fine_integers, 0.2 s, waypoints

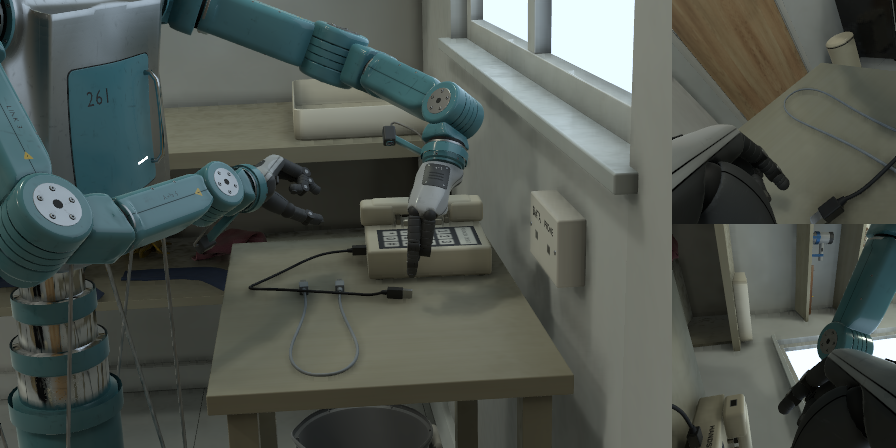R 378 135 114, 54 64 -55, -36 77 53, 28, tips 15 17 125, 15 77 125, 7 44 74. L 547 84 55, -19 -5 -98, -25 97 0, 29, tips 15 -17 124, 15 -77 125, 6 -44 75. Base. Camera 991 -1257 511, -37 89 -27, 93 37 -4
37820,13493,11416,-1983,22898,8679,2787,1500,1735,12462,1517,7659,12521,655,4384,7403,54720,8367,5475,3662,-29209,355,2865,1523,-1665,12439,1491,-7701,12506,628,-4359,7464,0,0,0

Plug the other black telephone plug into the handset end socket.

37817,13506,11414,-1985,22898,8675,2800,1514,1708,12463,1521,7664,12519,647,4346,7340,54205,8203,4724,3853,-29186,374,2231,1523,-2165,12439,1491,-7301,12506,628,-4364,7492,-14,13,0
